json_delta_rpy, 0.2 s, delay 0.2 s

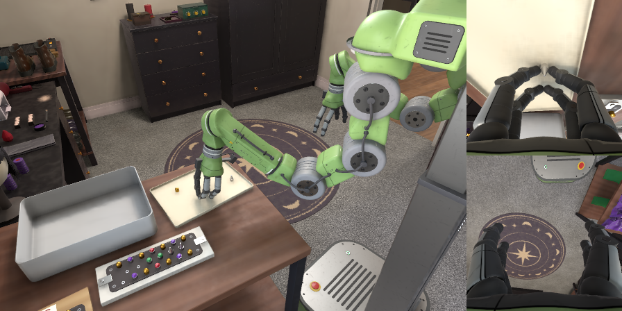R 362 -142 61, 0 0 -100, 0 100 0, 126, tips 18 -74 147, 18 74 147, -18 74 147, -18 -74 147. L 419 454 26, 6 25 -97, -97 24 0, 11, tips 19 13 147, 18 -14 148, -18 -8 147, -18 7 147. Base. Camera -209 836 705, 63 -51 -59, -65 -76 -4

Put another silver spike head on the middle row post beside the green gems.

{"left": {"position": {"x": 0.4, "y": -0.5, "z": 4.8}, "grip": 0.00}}
